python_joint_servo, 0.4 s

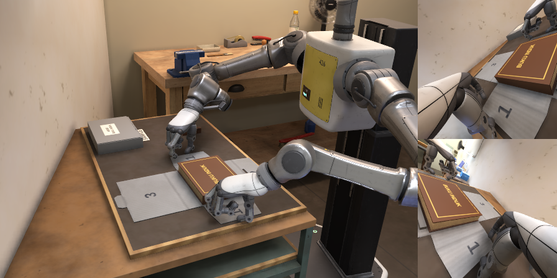R joints 63 33 -68 117 32 -65 58, 601 81 23, 12 15 -98, 75 64 19, 28, tips 15 19 122, 17 81 123, 7 47 80, -11 43 71. L joints -2 74 -2 128 60 -52 22, 546 421 23, 17 -8 -98, -93 32 -19, 28, tips 15 -19 122, 17 -80 123, 7 -47 80, -11 -43 71. Torso joints 626. Base. Camera 778 1190 605, -21 -88 -42, -97 23 2
right.servo_j([1.092, 0.584, -1.192, 2.035, 0.565, -1.132, 1.014])
right.gripper.move(0.028)
right.move_thumb(0.015, 0.019, 0.122)
right.move_index(0.017, 0.081, 0.123)
right.move_middle(0.007, 0.047, 0.080)
right.move_ring(-0.011, 0.043, 0.071)
left.servo_j([-0.028, 1.286, -0.033, 2.235, 1.041, -0.900, 0.390])
left.gripper.move(0.028)
left.move_thumb(0.015, -0.019, 0.122)
left.move_index(0.017, -0.080, 0.123)
left.move_middle(0.007, -0.047, 0.080)
left.move_ring(-0.011, -0.043, 0.071)
torso.move(0.626)
base.move(0.000, 0.000, 0.000)

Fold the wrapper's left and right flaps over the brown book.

right.servo_j([0.998, 0.620, -1.106, 2.057, 0.545, -0.968, 1.068])
right.gripper.move(0.016)
right.move_thumb(0.015, 0.022, 0.122)
right.move_index(0.016, 0.080, 0.123)
right.move_middle(0.007, 0.046, 0.080)
left.servo_j([-0.103, 1.261, 0.092, 2.196, 1.264, -0.773, 0.326])
left.gripper.move(0.015)
left.move_thumb(0.015, -0.023, 0.122)
left.move_index(0.016, -0.081, 0.123)
left.move_middle(0.007, -0.046, 0.080)
